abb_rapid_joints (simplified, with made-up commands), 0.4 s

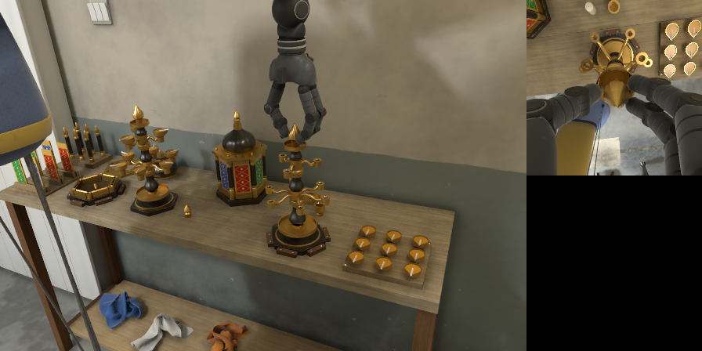R joints 112 34 -135 117 -54 2 -109, 662 -212 296, 0 0 -100, 10 -100 0, 30, tips 0 -27 176, 15 25 177, -15 26 178. Torso joints 911. Camera -69 -799 643, 65 62 -44, 67 -74 -6
MoveAbsJ [111.6,34.1,-135.0,116.9,-53.7,2.1,-109.3], v10, fine, tool0;
g_MoveTo 29.5;
Set_thumb [0.0,-26.7,176.4];
Set_index [15.2,25.2,177.5];
Set_middle [-15.2,25.5,178.4];
Set_torso [911.0];

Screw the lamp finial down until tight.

MoveAbsJ [111.0,34.8,-133.8,117.0,-54.8,1.9,-148.0], v20, fine, tool0;
g_MoveTo 27.3;
Set_thumb [0.0,-24.2,176.4];
Set_index [15.2,23.3,177.5];
Set_middle [-15.2,22.6,177.8];
Set_torso [910.1];
